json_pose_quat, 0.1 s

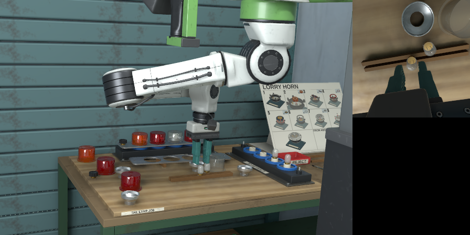R 595 27 74, 0 0 -100, 1 -100 0, 25. Base. Camera -745 737 511, 89 -41 -20, -41 -91 5
{"arm": {"position": [0.595, 0.027, 0.074], "rotation": [0.001, -1.000, -0.003, 0.001], "gripper": 0.025}, "base": [0.000, 0.000, 0.000]}

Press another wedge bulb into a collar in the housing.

{"arm": {"position": [0.596, 0.026, 0.058]}}
